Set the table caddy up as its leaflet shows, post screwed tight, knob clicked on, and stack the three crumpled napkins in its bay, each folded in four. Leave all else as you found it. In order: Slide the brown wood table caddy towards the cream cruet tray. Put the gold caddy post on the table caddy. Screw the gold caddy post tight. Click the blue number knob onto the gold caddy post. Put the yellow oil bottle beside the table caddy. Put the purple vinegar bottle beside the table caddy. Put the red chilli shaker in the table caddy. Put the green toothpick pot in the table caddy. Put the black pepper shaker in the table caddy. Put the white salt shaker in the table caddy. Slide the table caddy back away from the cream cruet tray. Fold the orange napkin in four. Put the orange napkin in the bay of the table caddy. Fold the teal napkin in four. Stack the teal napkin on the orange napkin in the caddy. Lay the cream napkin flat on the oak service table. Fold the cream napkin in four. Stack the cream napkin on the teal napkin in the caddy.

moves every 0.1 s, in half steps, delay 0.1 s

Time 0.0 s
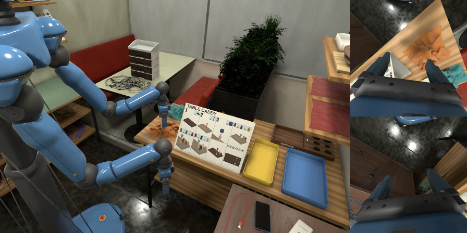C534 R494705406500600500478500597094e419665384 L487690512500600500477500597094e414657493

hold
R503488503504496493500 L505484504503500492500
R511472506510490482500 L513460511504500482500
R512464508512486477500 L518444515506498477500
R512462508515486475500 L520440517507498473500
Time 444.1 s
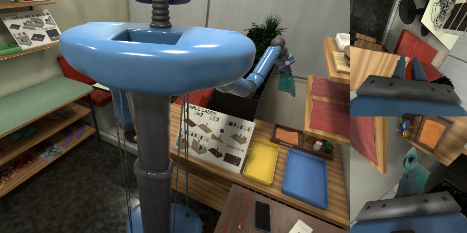C534 R684624552557582505418557493003e606627508 L447664579510579561513438578020e442672485

B505490505
hold
hold
hold
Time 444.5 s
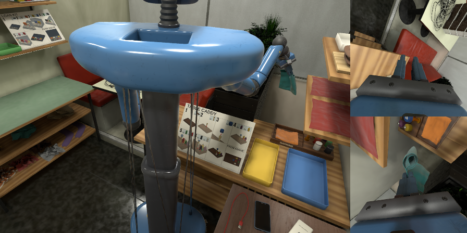C534 R686625556557582505418557492003e608627510 L449665580509579561512438578020e445672485

hold
hold
hold
hold
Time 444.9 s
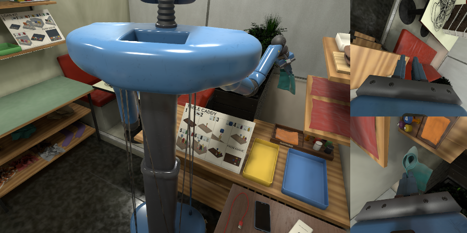C534 R685623555557582506419557492003e608627510 L448664580510579561512438578020e444672485

hold
hold
hold
hold
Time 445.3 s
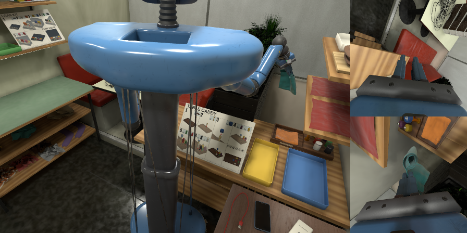C534 R686624556557582506418557492003e608627510 L449664580510579561512438578020e445672485

hold
hold
hold
hold
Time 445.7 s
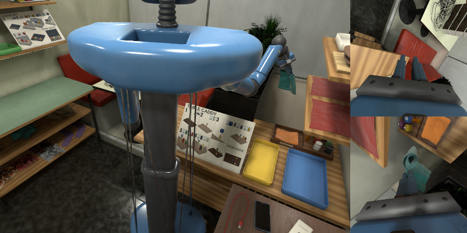C534 R686624555557582506418557492003e608627510 L448664580510579561512438578020e444672485

hold
hold
hold
hold
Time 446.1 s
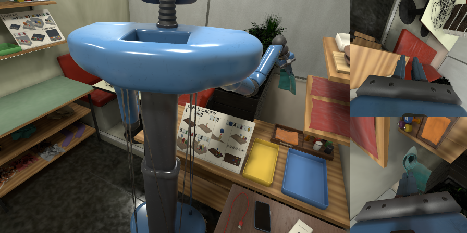C534 R685624555557582506418557492003e608627510 L448664580510579561512438578020e444672485

hold
hold
hold
R503524486499506502500
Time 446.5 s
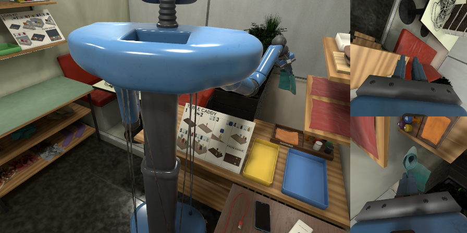C534 R686624555557582506418557492003e608627510 L448664580510579561512438578020e444672485

R505548474501514504500
R506558470501516504500
R508556471501516504500
R508558469501516504500
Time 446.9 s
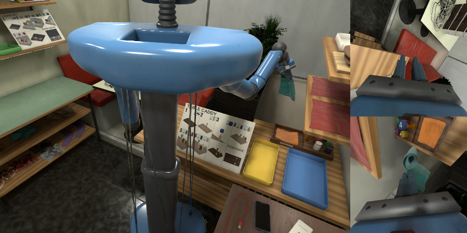C534 R687634550555584500416555500003e607632507 L448664580510579561512438578020e444672485

R508556469499514504500
R508556469499514504500
R508556469501516504500
R508554469501516504500
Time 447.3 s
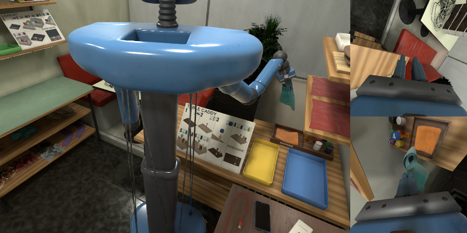C534 R689647544552585494415552510003e606637503 L448664580510579561512438578020e444672485

R509554467501516504500
R513552467501516503500
R513554468501516503500
R517552470501516503500
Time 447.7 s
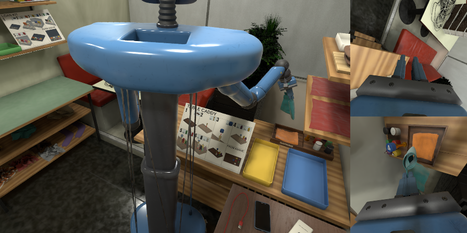C534 R691659536549587488416550520003e606641499 L448664580510579561512438578020e444672485

R523550470499516502500
R527548469500516500500
R529548470500516500500
R530548472502516501500
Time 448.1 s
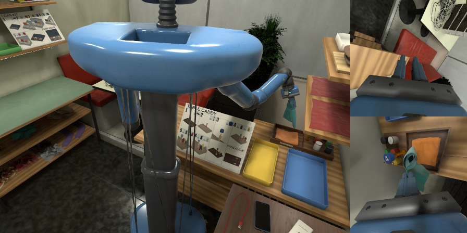C534 R697671530546587482419549531003e607641496 L448664580510579561512438578020e444672485

R530546472502516501500
R530546472502516501500
R530546474501514503500
R532546475501512503500
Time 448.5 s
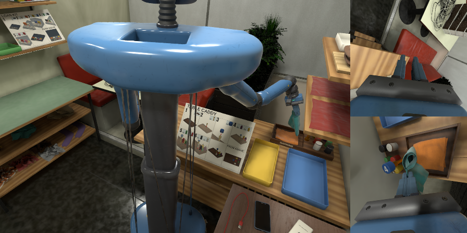C534 R703682524542588478422548541003e611639494 L448664580510579561512438578020e444672485

R531542477502512501500
R519524487
R506506496500502500500
hold
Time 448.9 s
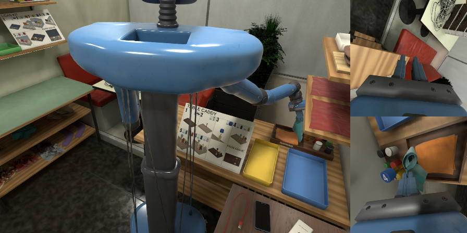C534 R709689520540588475425547546003e617632494 L448664580510579561512438578020e444672485

hold
hold
hold
R502500501
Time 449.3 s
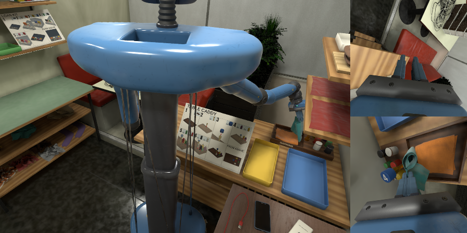C534 R709689520540588475425547546003e617632494 L448664580510579561512438578020e444672485

R504498501
R502498501
hold
hold
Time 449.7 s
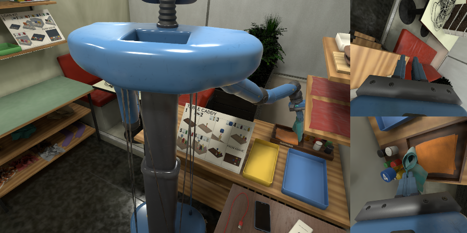C534 R709689520540588475425547546003e617631494 L448664580510579561512438578020e444672485

hold
hold
hold
hold
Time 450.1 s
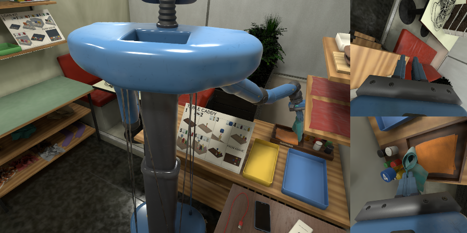C534 R709689520540588475425547546003e617632494 L448664580510579561512438578020e444672485

hold
hold
hold
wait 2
R511504491497502495500
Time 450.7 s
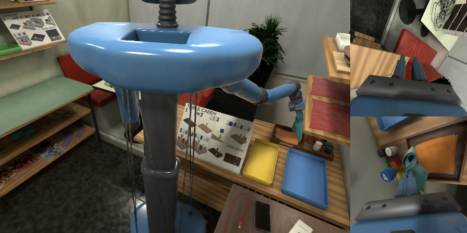C534 R709689520540588475425547546003e617632494 L448664580510579561512438578020e444672485

R520512486493506489500
R515518488493506489500
R506524496494502492500
R499526502496500494500
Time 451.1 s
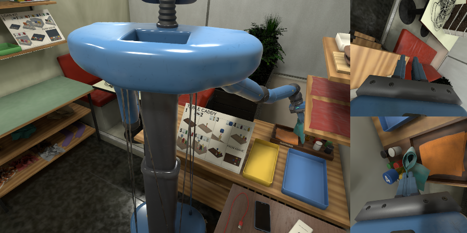C534 R712691518544585471429553547003e618629495 L448664580510579561512438578020e444672485

R491526508499498496500
R484522511501494498500
R479520512500494500500
R478516514500494500500
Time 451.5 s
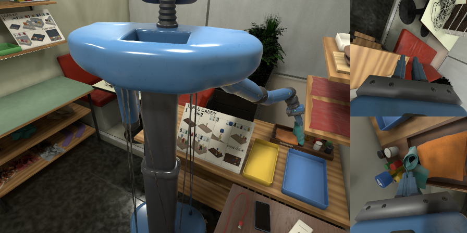C534 R710697519547583470430556544003e616632495 L448664580510579561512438578020e444672485

R478516516500494500500
R477516518500494500500
R478514516500496500500
R486506510
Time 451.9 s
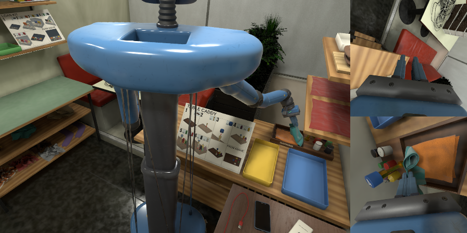C534 R705701523549583473428556541003e611638495 L448664580510579561512438578020e444672485

R495500503500498500500
hold
hold
R501500498
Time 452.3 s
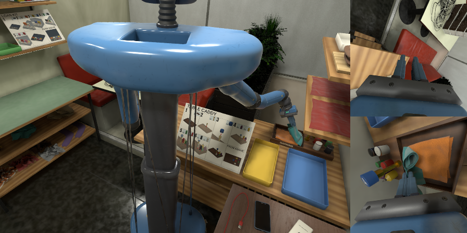C534 R704701524549583473427556540003e610639495 L448664580510579561512438578020e444672485

hold
hold
hold
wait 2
R491506508
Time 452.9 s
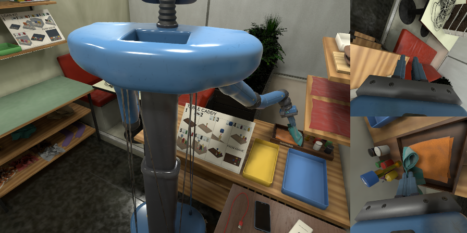C534 R704702524549583473427556540003e610639495 L448664580510579561512438578020e444672485

R482514515501500498500
R478520516499500497500
R478520516
R478520514
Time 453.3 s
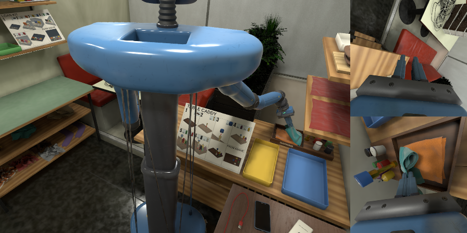C534 R700705527550582473428557539003e608640496 L448664580510579561512438578020e444672485

R481522513499500497500
R482522511
R482522511
R482524509501500498500
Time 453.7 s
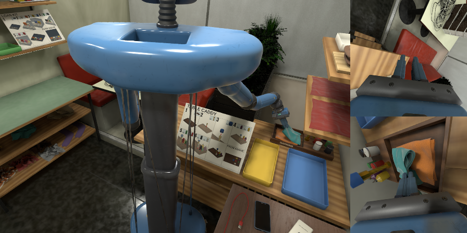C534 R696710530551582472428558539003e606641498 L448664580510579561512438578020e444672485

R480526508499500497500
R481526506499500497500
R482524504499500497500
R481524500497500495500
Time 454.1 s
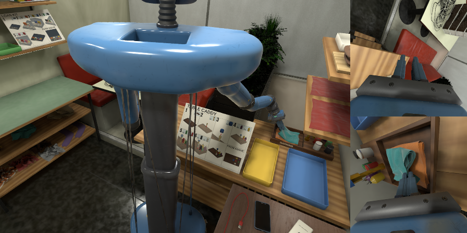C534 R692716531552580472429559539003e604642499 L448664580510579561512438578020e444672485

R483524501
R489514501
hold
hold
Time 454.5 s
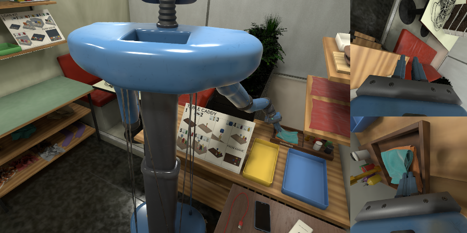C534 R689720531554579471431561538003e601644499 L448664580510579561512438578020e444672485

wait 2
R501504498500502500511
R501506498
R503502497
R503496497
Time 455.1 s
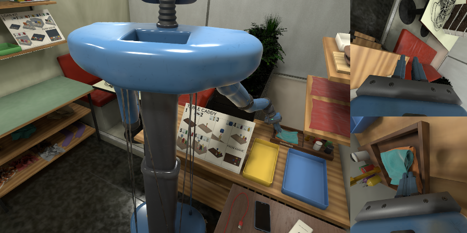C534 R689720531553579470431561538003e602643500 L448664580510579561512438578020e444672485

R499492502
R494488506
R489482509
R486480510501498503504
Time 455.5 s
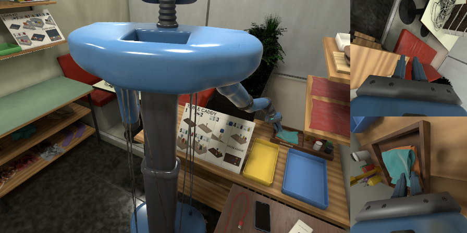C534 R689719531553579470431561539014e601644499 L448664580510579561512438578020e444672485

R489476513503500505500
R491474514504500508500
R495482509
hold
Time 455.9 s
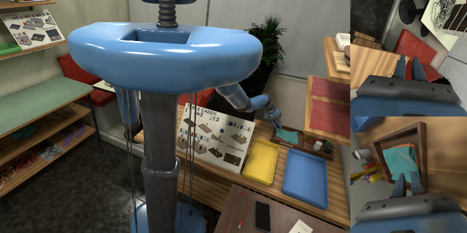C534 R686714534551581472429558539018e599646499 L448664580510579561512438578020e444672485

hold
R502498501 L500498500
R500488500e502488501 L500490500e500490500
R500474500e500472500 L500474500e500474500
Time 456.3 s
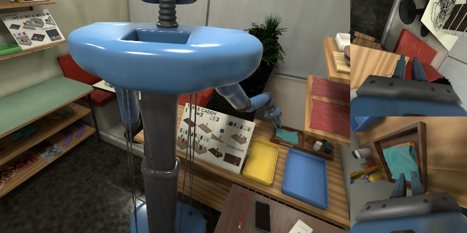C534 R686713535550582472428557539018e599646499 L448664580510579561512438578020e444672485

R500462500e500462500 L498460499e500462500
R498458499e500458500 L499458497e500458500
R499464497e500462500 L501466498e501462496
R501480498e502476501 L500480500e501478498
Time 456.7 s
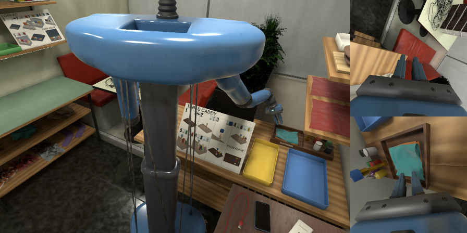C534 R686704535550582472428557539018e599639499 L448656580510579561512438578020e444665485

L500494500
hold
R499500502
hold
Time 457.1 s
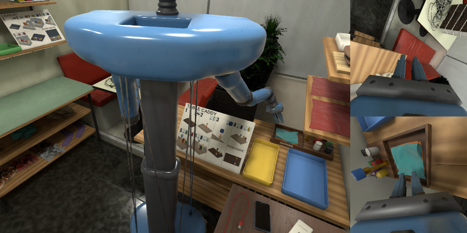C534 R686703535550582472428557539018e599636499 L448654580510579561512438578020e444662485

hold
R499474502501496503500
R499440508503488505500
R500420513504482508500
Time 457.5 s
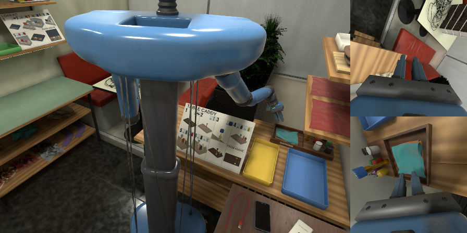C534 R686699535550583474426556538018e599637498 L448654580510579561512438578020e444662485

R501414515504480508500
R502414518502482507500
R504416518502482507500
R506416521502482507500
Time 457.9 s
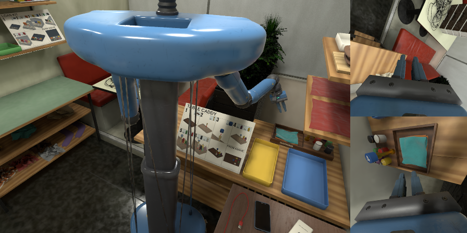C534 R686678540548586485418551526018e599638496 L448654580510579561512438578020e444662485

R506418521502482507500
R507418523502482507500
R508418526501482509500
R510418527502482507500
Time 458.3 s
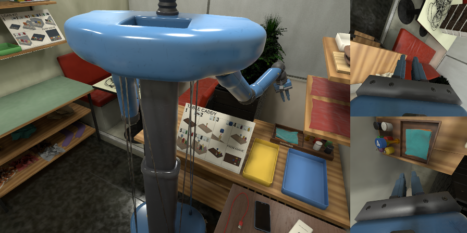C534 R688662544545589492413546516018e602634499 L448654580510579561512438578020e444662485

R512420527500482506500
R508442522500486506500
R503472509
hold
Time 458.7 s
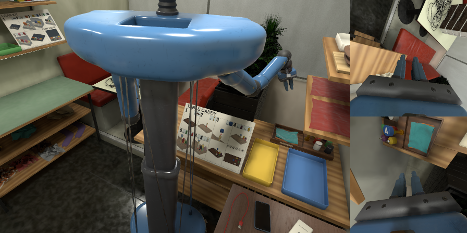C534 R689648549542591497409542506018e608624503 L448654580510579561512438578020e444662485

hold
hold
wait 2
B498504498
B495511496
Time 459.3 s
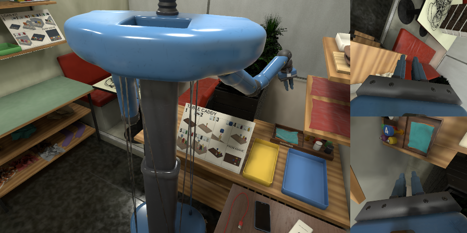C534 R690648549542591497409542506018e608624503 L448654580510579561512438578020e444662485

B492517493
B489521492
B486525490
B484530488
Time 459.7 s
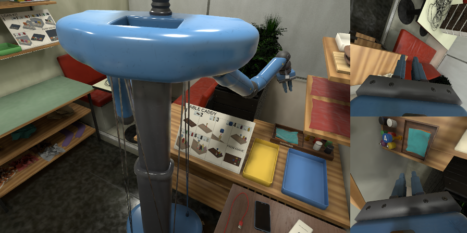C534 R684648543541591496409542508018e603624499 L443654578511579561514438578020e438662484

B483534486
B482538485
B480541484
B478544482
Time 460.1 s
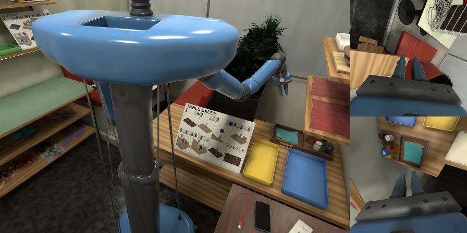C534 R669648527541591494410542513018e585624487 L431654575514579560518438577020e420662481

B477546481
B476548481
B475550480
B475551479
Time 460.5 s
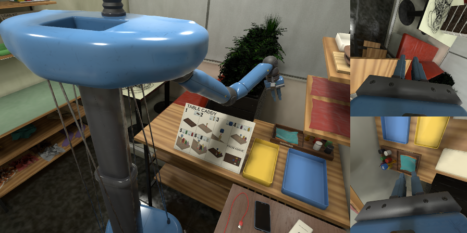C534 R653648512541591492411542517018e570624477 L418654572517579559522438576020e405662479

B475551479
B475550480
B475549480
B476548481
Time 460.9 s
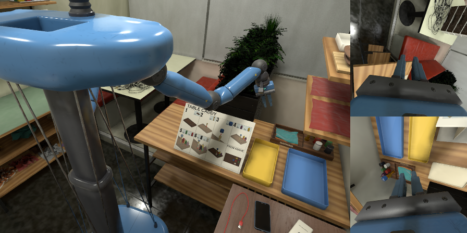C534 R633647494540591489412542523018e547624465 L402654569521579558527438574020e383662477

B477547481
B478545482
B479541483
B481538485
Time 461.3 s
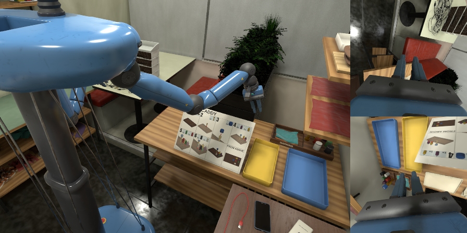C534 R613647479540591487414542528018e526624455 L387654568524579557531438572020e363662477

B483534486
B485530488
B487525490
B489521492
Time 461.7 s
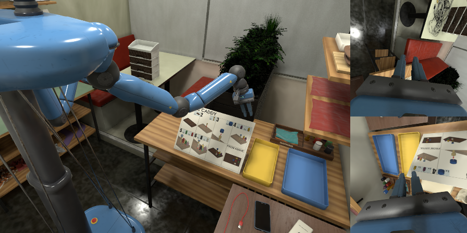C534 R598647469539591485415542532018e507624448 L375654567527579556534438571020e345662478

B491517493
B494512495
B497506497
B500502498
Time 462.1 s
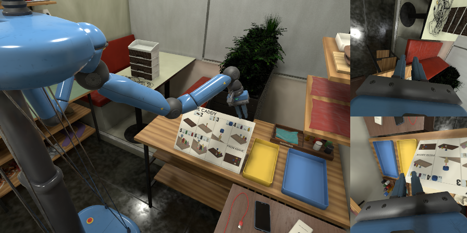C534 R592647465539591485416542533018e502624446 L371654567528579555535438570020e340662478

R506504500500500500500 B502504496
B505509490
B508515484
B510520478
